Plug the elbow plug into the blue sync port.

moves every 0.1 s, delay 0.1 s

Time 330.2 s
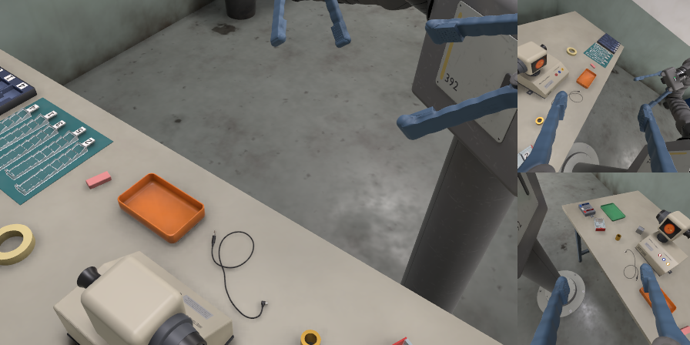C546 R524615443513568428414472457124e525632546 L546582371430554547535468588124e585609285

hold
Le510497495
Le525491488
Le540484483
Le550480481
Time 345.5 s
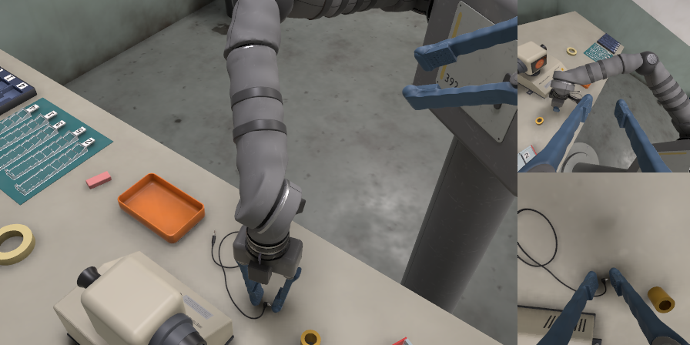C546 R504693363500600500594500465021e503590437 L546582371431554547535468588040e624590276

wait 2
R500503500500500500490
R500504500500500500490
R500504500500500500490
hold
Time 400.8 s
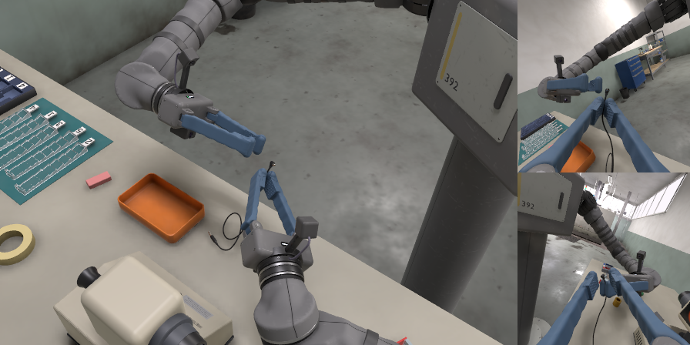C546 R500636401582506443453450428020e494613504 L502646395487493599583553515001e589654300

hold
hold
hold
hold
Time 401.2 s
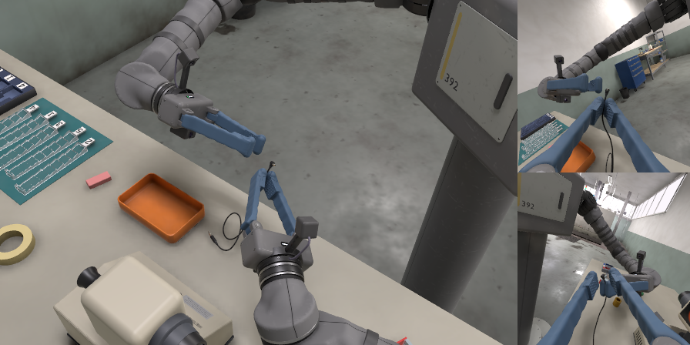C546 R500636401582506443453450428020e494613504 L502646395487493599583553515001e589654300

hold
hold
hold
hold
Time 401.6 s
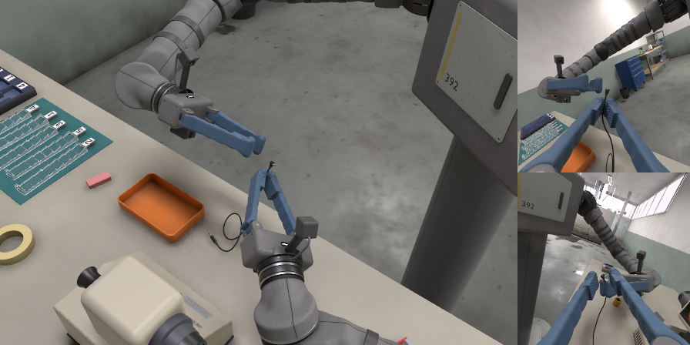C546 R500636401582506443453450428020e494613504 L502646395487493599583553515001e589654300

hold
hold
hold
hold
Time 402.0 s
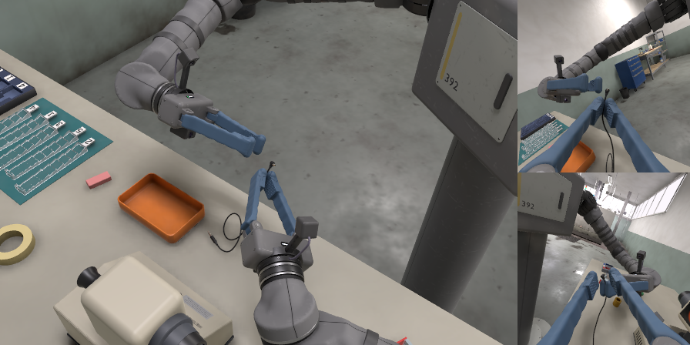C546 R500636401582506443453450428020e494613504 L502646395487493599583553515001e589654300

hold
hold
hold
hold
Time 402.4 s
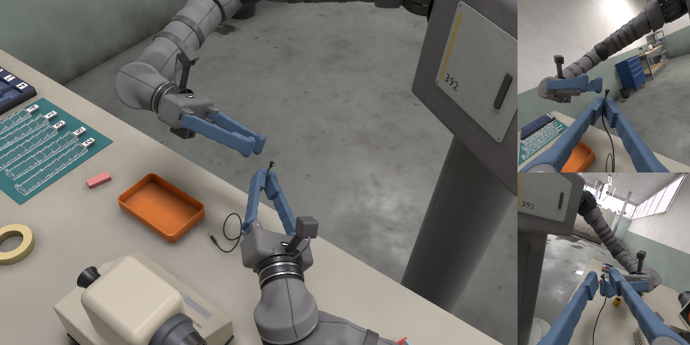C546 R500636401582506443453450428020e494613504 L502646395487493599583553515001e589654300

hold
hold
hold
hold
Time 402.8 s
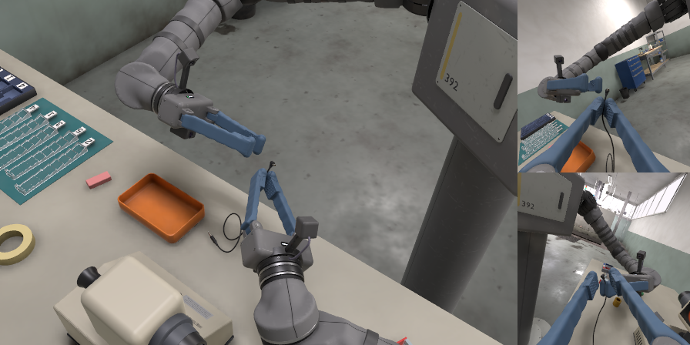C546 R500636401582506443453450428020e494613504 L502646395487493599583553515001e589654300

hold
hold
hold
hold
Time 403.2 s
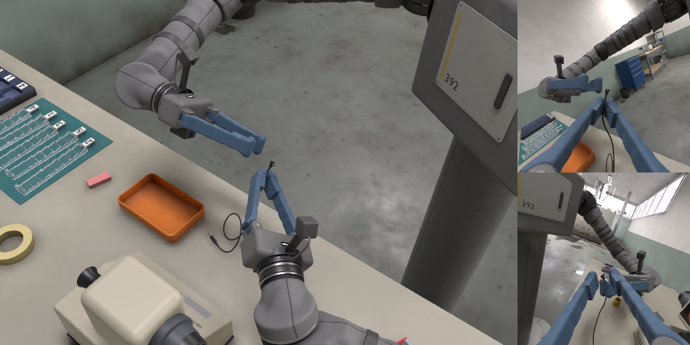C546 R500636401582506443453450428020e494613504 L502646395487493599583553515001e589654300

hold
hold
hold
hold
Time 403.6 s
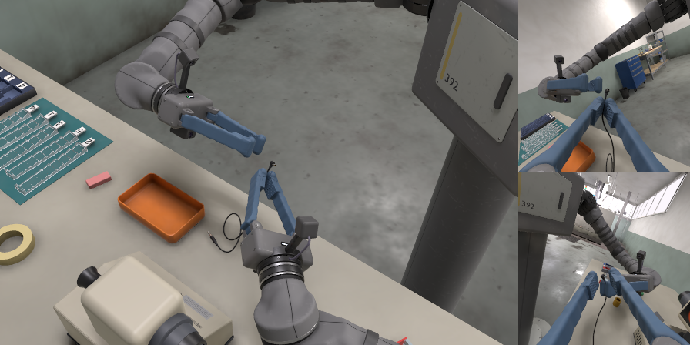C546 R500636401582506443453450428020e494613504 L502646395487493599583553515001e589654300

hold
hold
hold
hold
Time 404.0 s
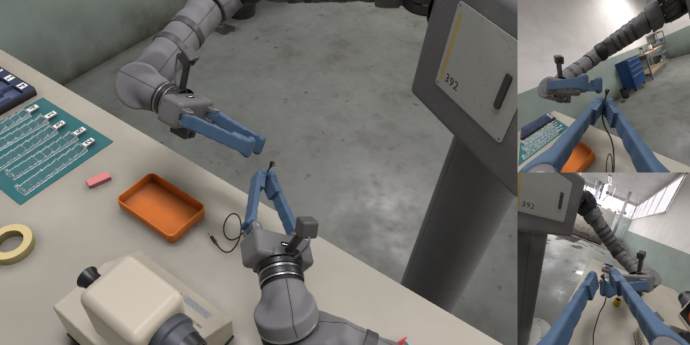C546 R500636401582506443453450428020e494613504 L502646395487493599583553515001e589654300

hold
hold
hold
hold
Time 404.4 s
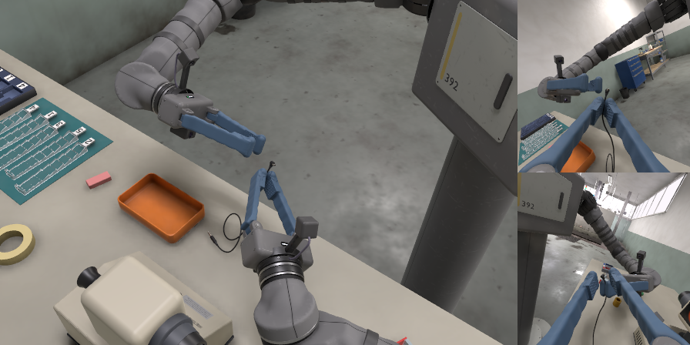C546 R500636401582506443453450428020e494613504 L502646395487493599583553515001e589654300

hold
R501497501497505498500e505509514 L500496500502500499500
R503494502495510496500e511516528 L500492501503500499500
R505492503493515495500 L500489502505500498500
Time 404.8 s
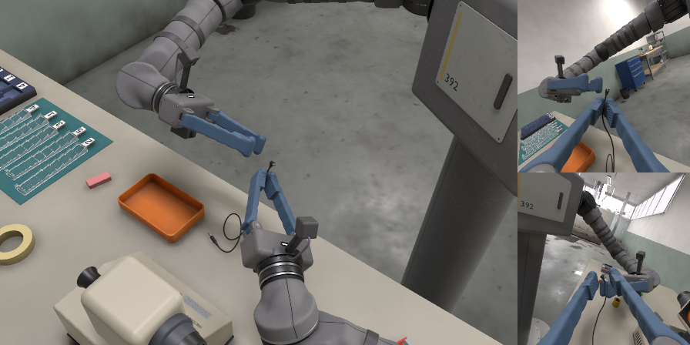C546 R500636401581505441451449429020e495613504 L502646395487492599584553515001e589654300

R506490503492517494500 L501487502506500498500
R506490502491517494500 L501487501506501498500
R506490502491517494500 L501487501506501498500
R506490502491517494500 L500487502507501498500
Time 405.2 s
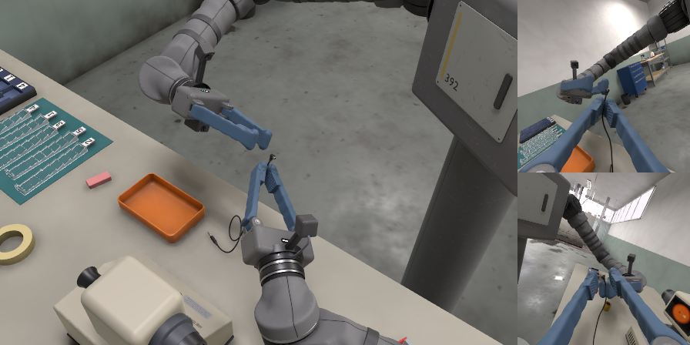C546 R502633401569495428437447443020e499618516 L503642395487487598585550518001e589655301

R506489501491518493500 L500487502507500498500
R506489501491518493500e524521532 L500487502507500498500
R506489500491518493500e526525529 L500487501506500498500
R506489500491517494500e527528526 L501487501506500498500
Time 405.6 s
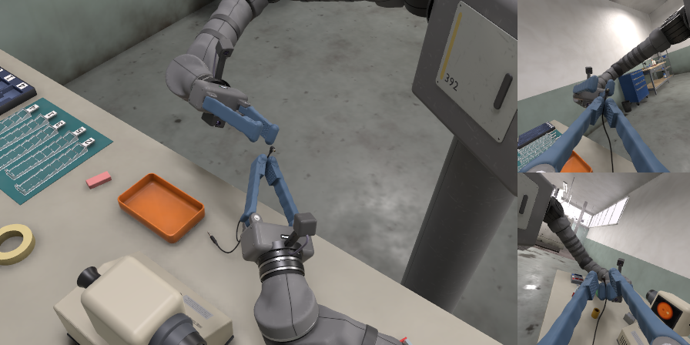C546 R504630402554483418425447461020e506623526 L503638396487480597586547521001e589657303

R505489499492516494500e526527522 L501488501506500499500
R504492500494512496500 L500491501
R502496500
hold
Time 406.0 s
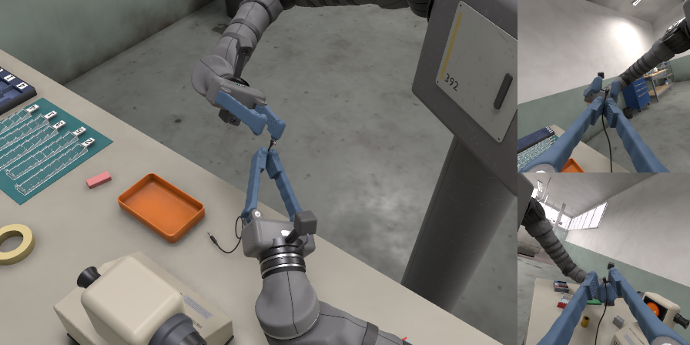C546 R505627401539474412417449478020e513631534 L503634396487475596587544524001e589659304

L500499500
hold
hold
hold
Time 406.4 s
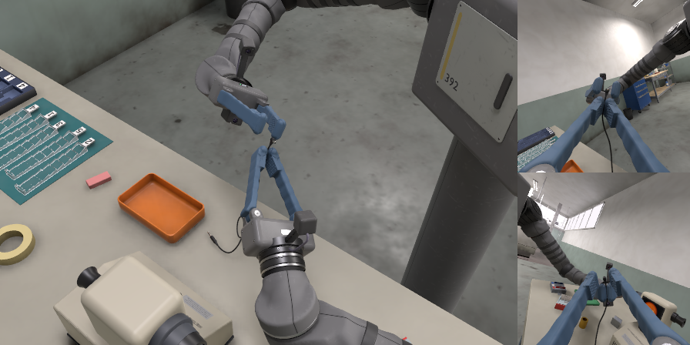C546 R505627402538473412416449480020e515632535 L503634396487474596586544524001e589659304

hold
hold
hold
hold
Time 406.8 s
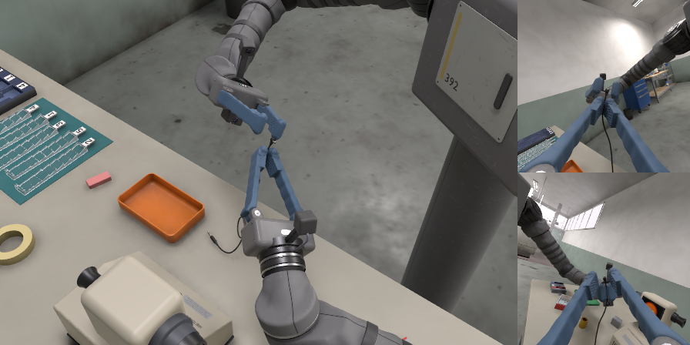C546 R505627401538473412416449480020e515632535 L503634396487474596586544524001e589659304

hold
hold
hold
hold
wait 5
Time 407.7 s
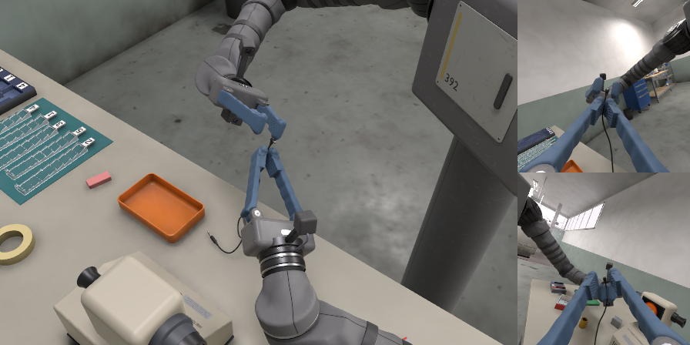C546 R505627401538473412416449480020e515632535 L503634396487474596586544524001e589659304

hold
hold
hold
hold
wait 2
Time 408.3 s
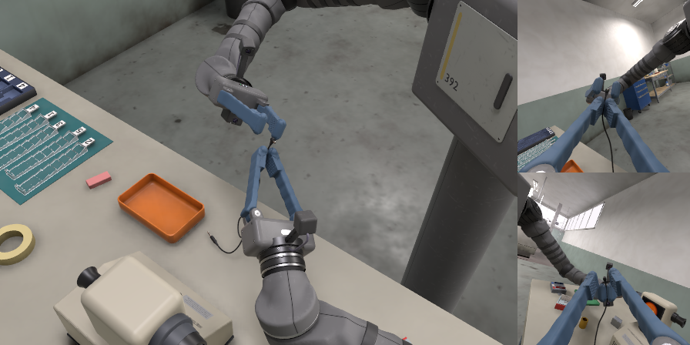C546 R505627401538473412416449480020e515632535 L503634396487474596586544524001e589659304

hold
hold
hold
hold
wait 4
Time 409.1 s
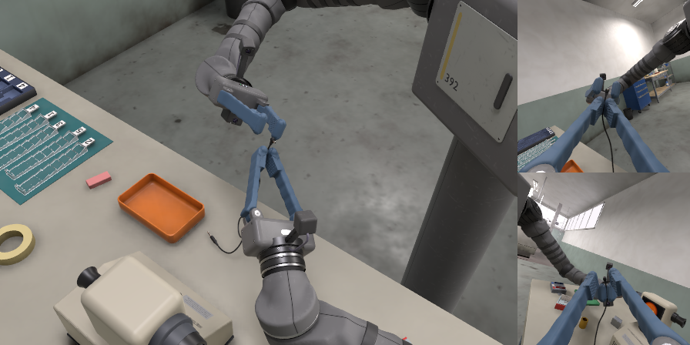C546 R505627401538473412416449480020e515632535 L503634396487474596586544524001e589659304

hold
hold
hold
hold
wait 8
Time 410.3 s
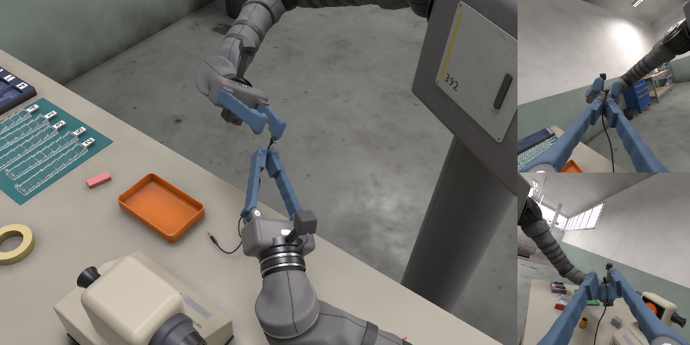C546 R505627401538473412416449480020e515632535 L503634396487474596586544524001e589659304

hold
hold
hold
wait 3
R500502495495498501495e498514490
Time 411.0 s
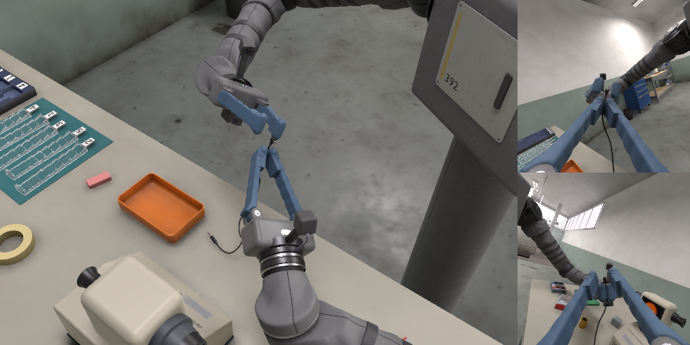C546 R505627401538473412416449480020e515632535 L503634396487474596586544524001e589659304

R501503491491496502500e497525480
R502503488491495502500e497529477
R503501488e498524481
R504498489e500517487
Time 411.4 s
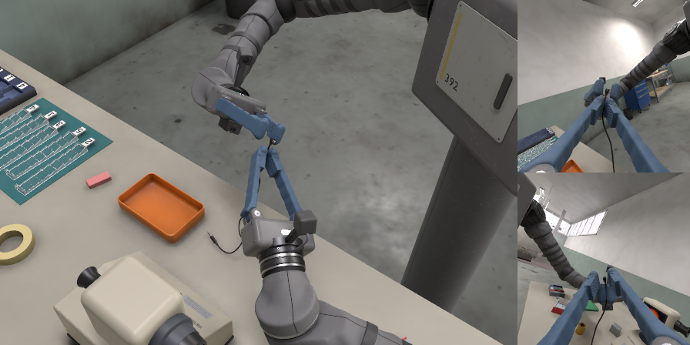C546 R506627399542467415418446480015e514638530 L503634396487474596586544524001e589659304

R504497491
R503498493
hold
hold
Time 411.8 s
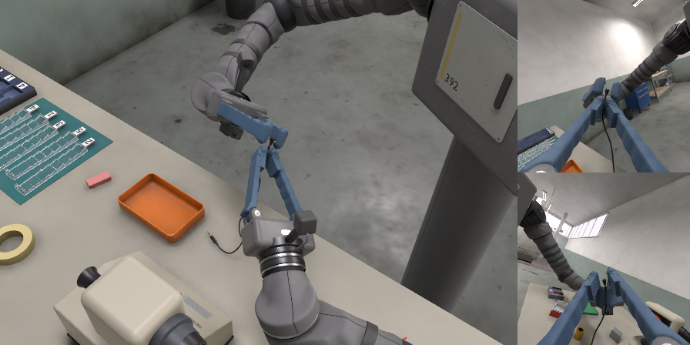C546 R507627396543466416418446480015e514642527 L503634396487474596586544524001e589659304

hold
hold
hold
hold
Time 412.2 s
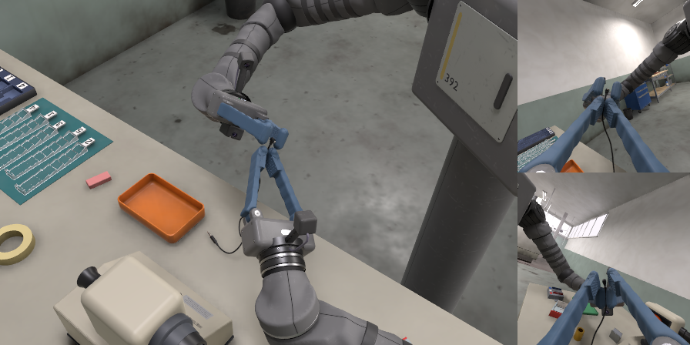C546 R507627396543466416418446480015e514642526 L503634396487474596586544524001e589659304

hold
hold
hold
hold
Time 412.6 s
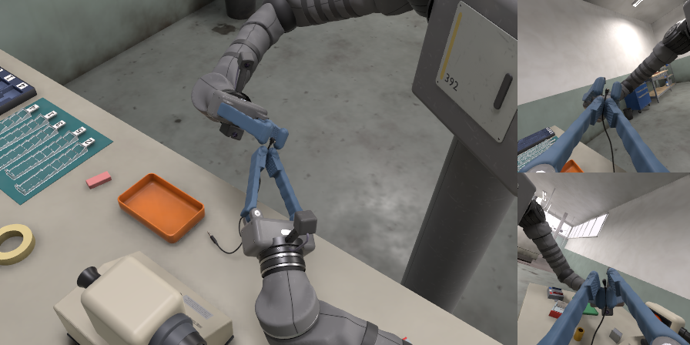C546 R507627396543466416418446480015e514642526 L503634396487474596586544524001e589659304

hold
hold
hold
hold
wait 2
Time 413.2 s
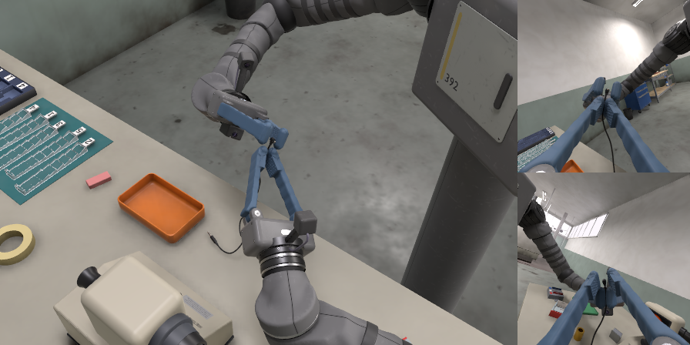C546 R507627396543466416418446480015e514642526 L503634396487474596586544524001e589659304

hold
hold
hold
hold
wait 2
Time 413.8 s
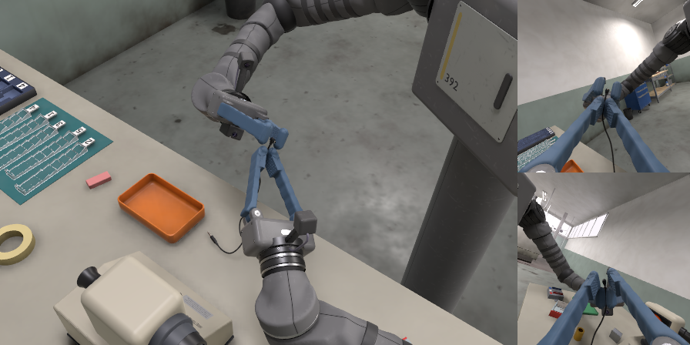C546 R507627396543466416418446480015e514642526 L503634396487474596586544524001e589659304

hold
hold
hold
hold
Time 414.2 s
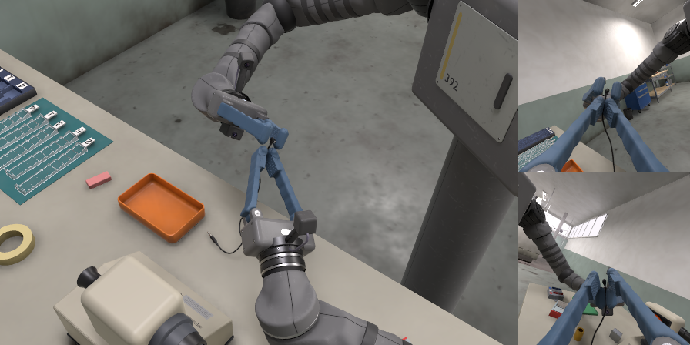C546 R507627396543466416418446480015e514642526 L503634396487474596586544524001e589659304

hold
hold
hold
hold
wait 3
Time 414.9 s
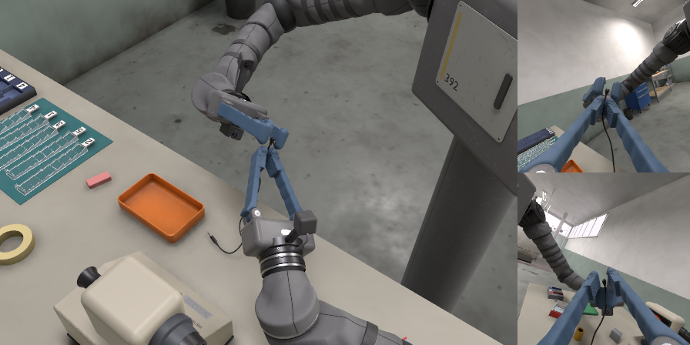C546 R507627396543466416418446480015e514642526 L503634396487474596586544524001e589659304

hold
hold
hold
hold
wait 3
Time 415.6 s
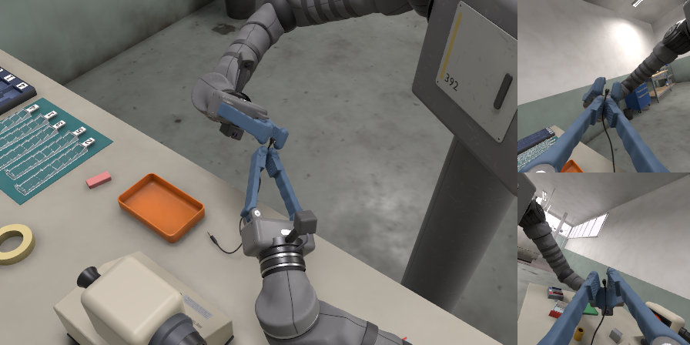C546 R507627396543466416418446480015e514642526 L503634396487474596586544524001e589659304

hold
hold
hold
hold
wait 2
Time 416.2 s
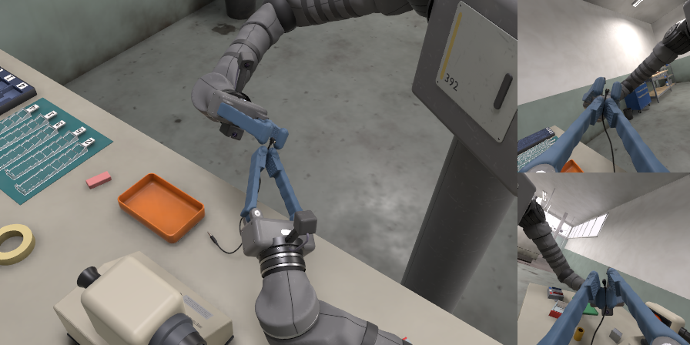C546 R507627396543466416418446480015e514642526 L503634396487474596586544524001e589659304

hold
hold
hold
hold
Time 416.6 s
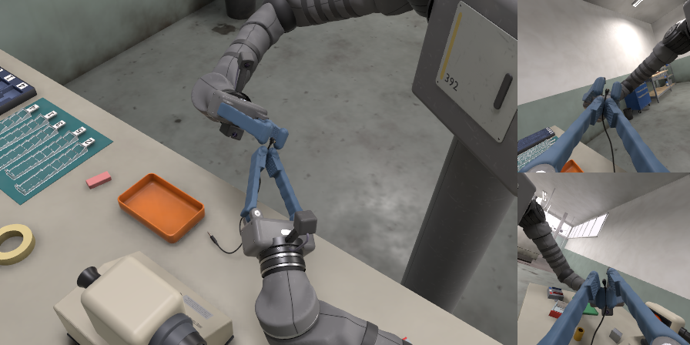C546 R507627396543466416418446480015e514642526 L503634396487474596586544524001e589659304

hold
hold
hold
hold
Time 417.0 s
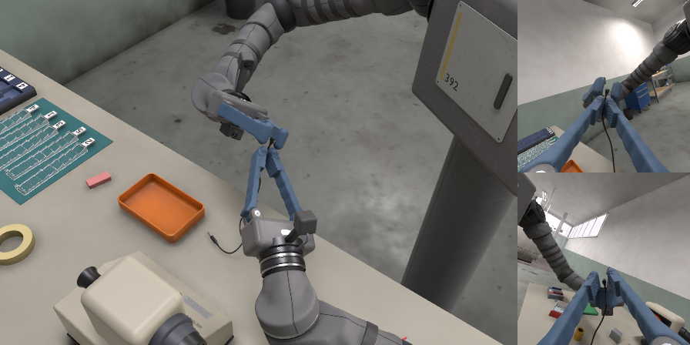C546 R507627396543466416418446480015e514642526 L503634396487474596586544524001e589659304

hold
hold
hold
hold
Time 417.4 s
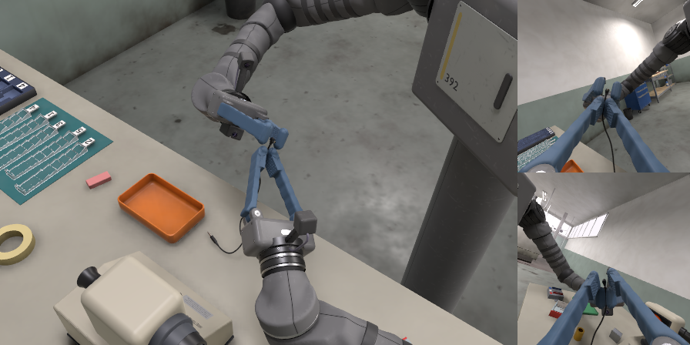C546 R507627396543466416418446480015e514642526 L503634396487474596586544524001e589659304

hold
hold
hold
hold
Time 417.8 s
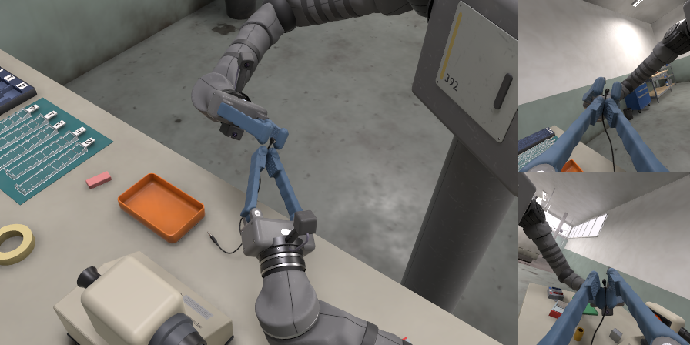C546 R507627396543466416418446480015e514642526 L503634396487474596586544524001e589659304

hold
R500500501499500500485e503506499
Re503506499
hold
R500500500
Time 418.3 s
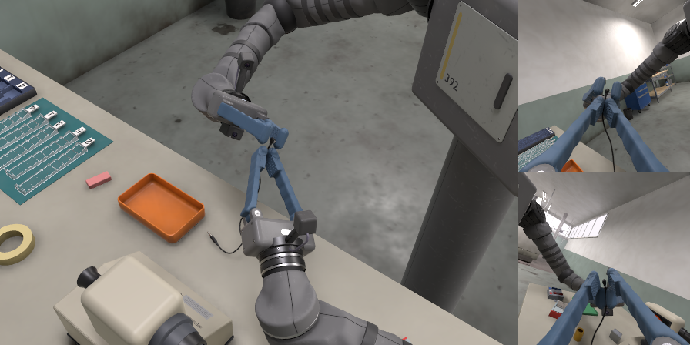C546 R507627396543465416418446481010e514643526 L503634396487474596586544524001e589659304

hold
hold
hold
hold
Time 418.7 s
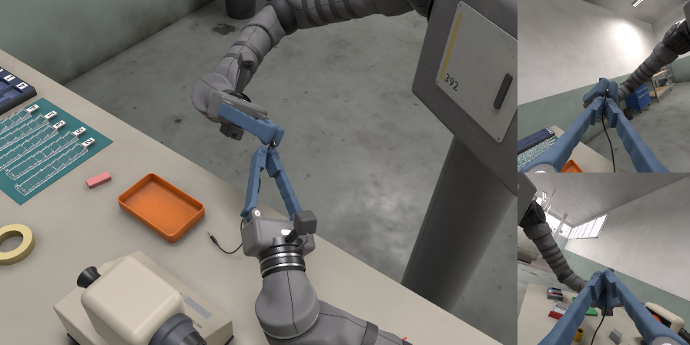C546 R507627396543465416418445481000e514644526 L503634396487474596586544524001e589659304

hold
hold
hold
hold
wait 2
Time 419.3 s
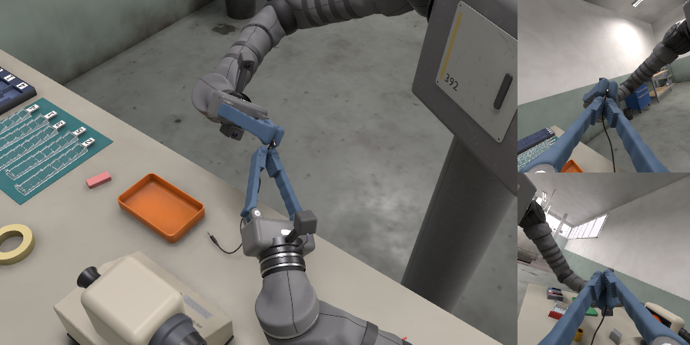C546 R507627396543465416418445481000e514644526 L503634396487474596586544524001e589659304

hold
hold
hold
hold
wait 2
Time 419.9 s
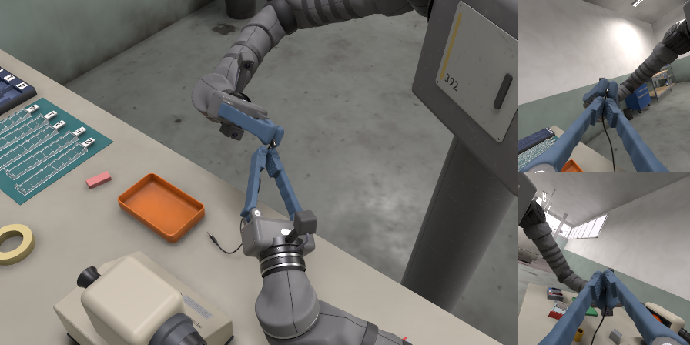C546 R507627396543465416418445481000e514644526 L503634396487474596586544524001e589659304

hold
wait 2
R500500500500500500510
R500500500500500500514
hold
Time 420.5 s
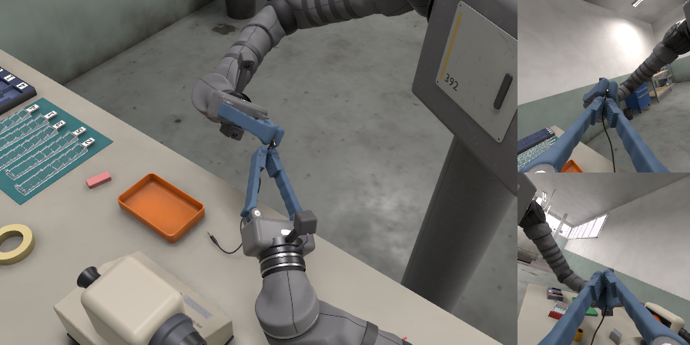C546 R507627396543465416418445481000e514644526 L503634396487474596586544524001e589659304

hold
hold
hold
R501499499e502504499
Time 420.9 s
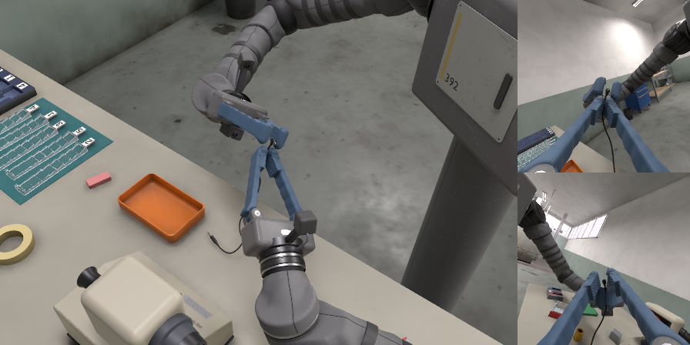C546 R507627396543465416418445481014e514644526 L503634396487474596586544524001e589659304

Re502505499
hold
hold
hold
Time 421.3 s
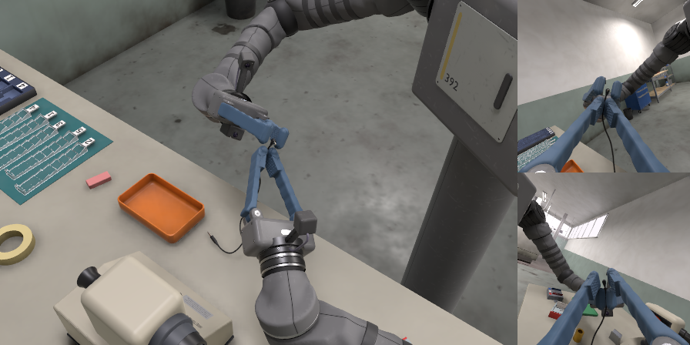C546 R507626396543465416418445481014e515645526 L503634396487474596586544524001e589659304

hold
hold
hold
hold
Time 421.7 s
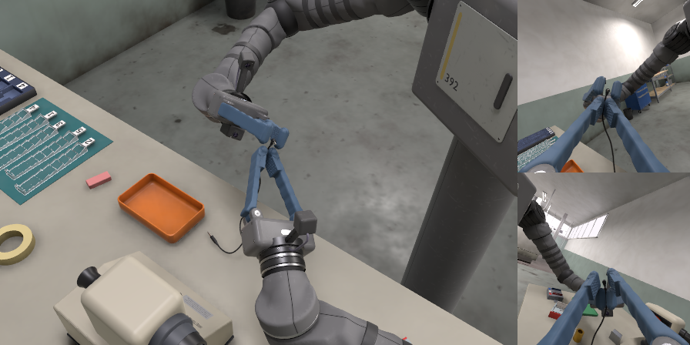C546 R507626396543465416418445481014e515645526 L503634396487474596586544524001e589659304

hold
hold
hold
hold
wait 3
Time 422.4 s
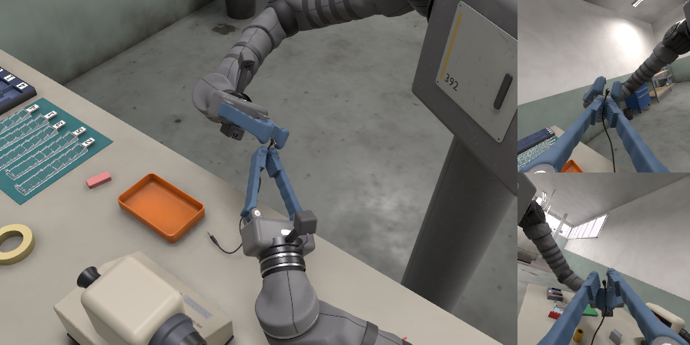C546 R507626396543465416418445481014e515645526 L503634396487474596586544524001e589659304

hold
hold
hold
hold
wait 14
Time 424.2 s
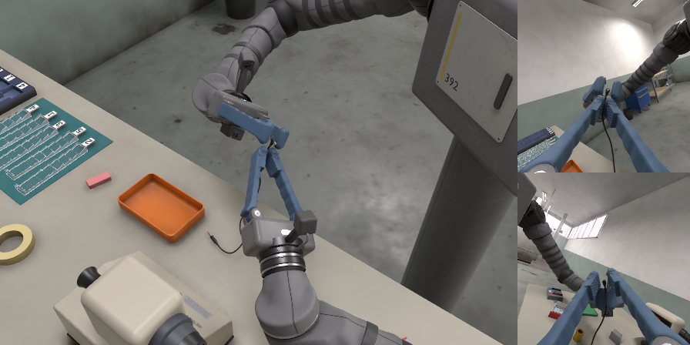C546 R507626396543465416418445481014e515645526 L503634396487474596586544524001e589659304

hold
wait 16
R500500499504503501500
R501500498508505501500
R501500498512508502500
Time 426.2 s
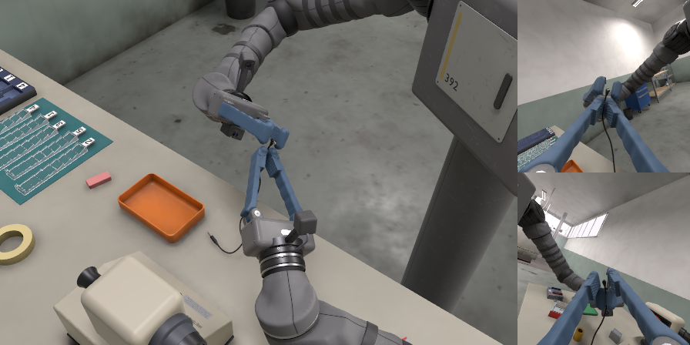C546 R507626396542467415418445481014e515644526 L503634396487474596586544524001e589659304

R501501498512508502500
R500500499509507502500
hold
hold
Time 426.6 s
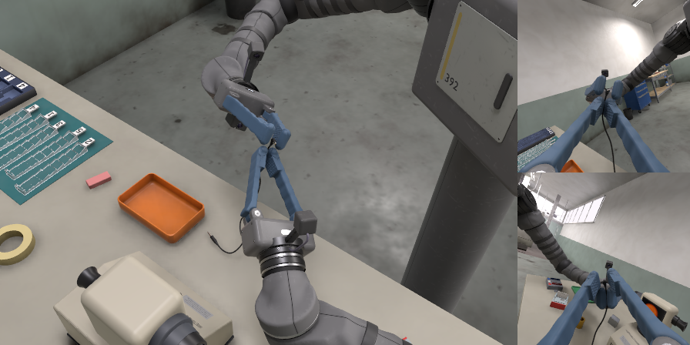C546 R507626395535478409418446481014e516639531 L503634396487474596586544524001e589659304

hold
hold
hold
hold
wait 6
